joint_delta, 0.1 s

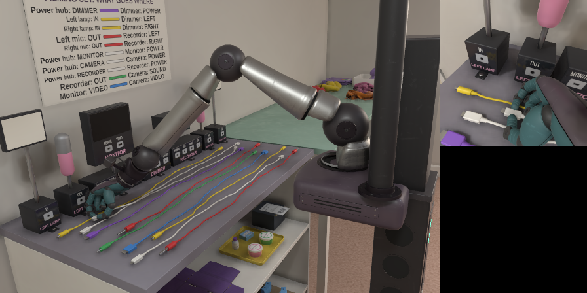R joints -18 62 14 75 51 -3 -21, 667 358 3, 0 50 -87, 100 -1 -1, 2, tips 18 34 107, 20 57 109, 7 45 62, -10 43 55, -22 42 51. Torso joints 624. Base. Camera -195 988 519, 53 -80 -30, -84 -54 -5

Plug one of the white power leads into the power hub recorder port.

R507509512497493492497498t501503498i500496498m500500500r500500500l500500500 B500500500
